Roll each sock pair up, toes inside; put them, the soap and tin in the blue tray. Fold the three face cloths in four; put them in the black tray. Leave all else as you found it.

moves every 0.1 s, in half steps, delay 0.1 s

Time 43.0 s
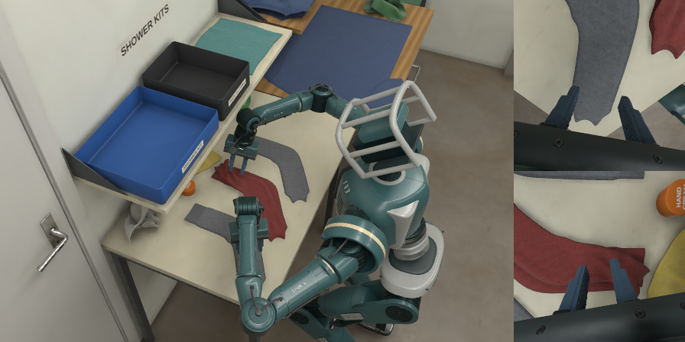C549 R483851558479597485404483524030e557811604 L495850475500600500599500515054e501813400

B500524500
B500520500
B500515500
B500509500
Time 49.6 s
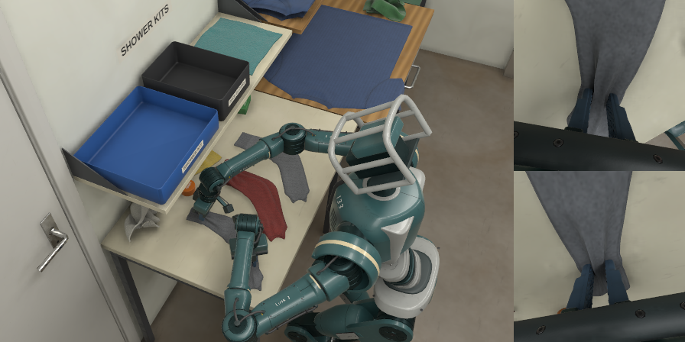C549 R456867521480597510458500409017e531810555 L495866472499600500598501518021e491821398

L500504500500500500495
R500508500500500500497 L502506499500500500495
L502506499500500500496
R501506502499500498497 L500504500499500498497
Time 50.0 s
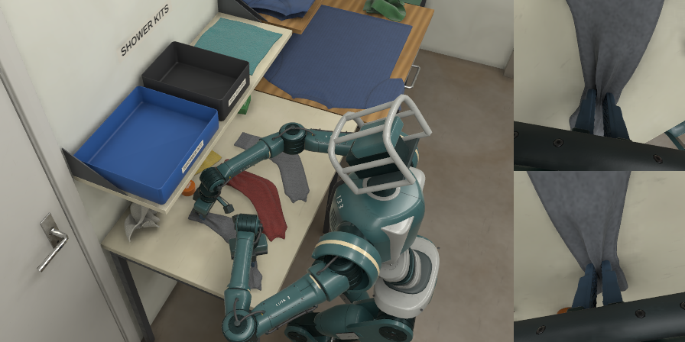C549 R456867521479597509458500409009e531810556 L494866472499600500598501518012e491821398

L500506500499502498497
hold
R498508501 L499504498500500500497
R498508501500500500497
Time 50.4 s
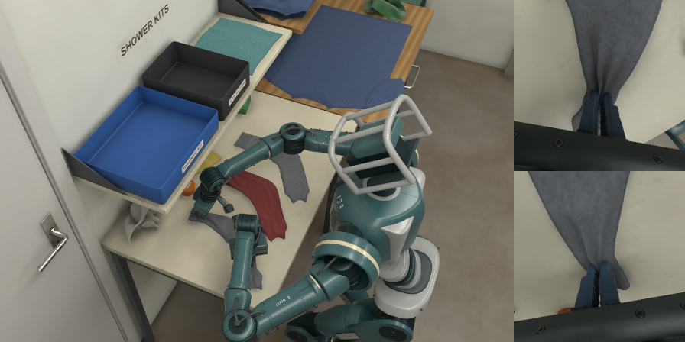C549 R456867521480597509458500409004e531810556 L494866472500600500598500517005e491821398

L500506500
R501506502
R501506502502500499505
L502506499499500498505
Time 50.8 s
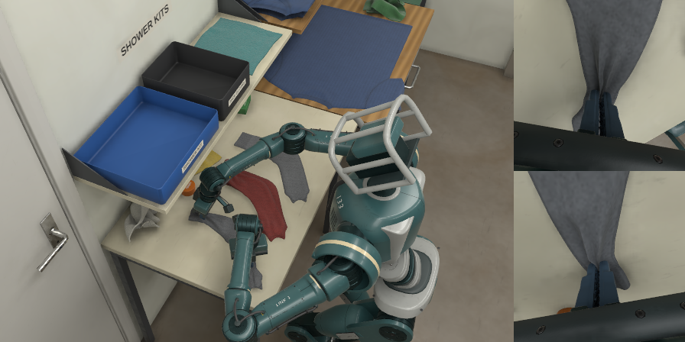C549 R456867521479597509458499409004e531810556 L494866472499600500598501518004e491821397

hold
hold
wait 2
R500496500500500500500 L500494500
R502484499501500502500 L502482499
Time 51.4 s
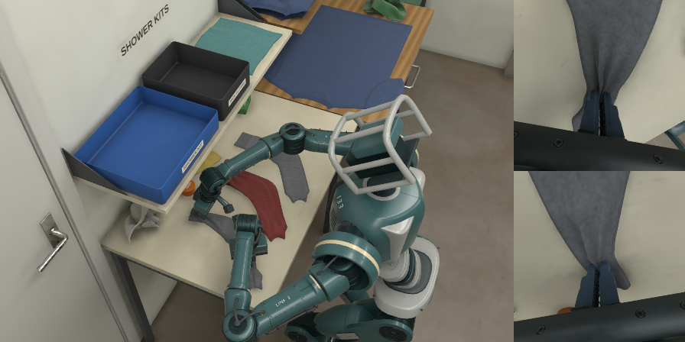C549 R456867521479597509458500409004e531810556 L494866472500600500598500518004e491821397

R506466499503500505500 L504466498
R512454501503500507500 L507454501
R515450504504500509500 L512450503
R519454509504500509500 L520454506
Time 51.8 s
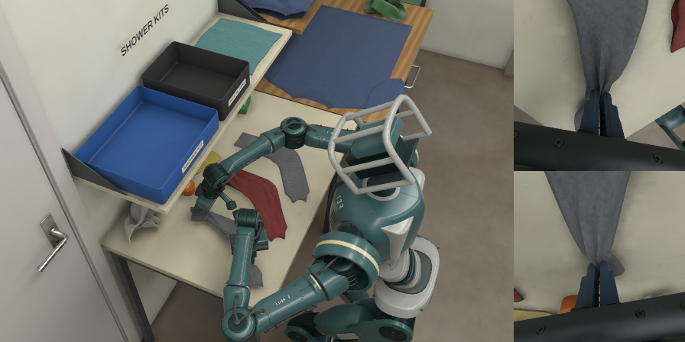C549 R457859521475596511458500409004e532807558 L496859472500600500598500518004e490819398

R522454510504500509500 L523456507
R521456508503500507500 L521456508
R519466507503500505500 L519464507e491474519
R513476505504500505500 L515476504e494476511
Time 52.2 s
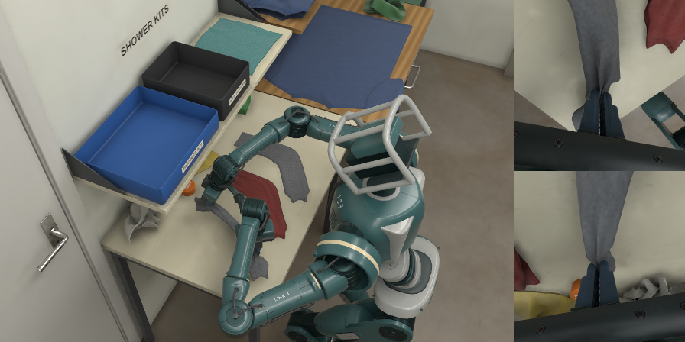C549 R462849523469594514458500409004e534801565 L500849473500600500598500518004e488815402

R508488503 L508488503
hold
hold
hold
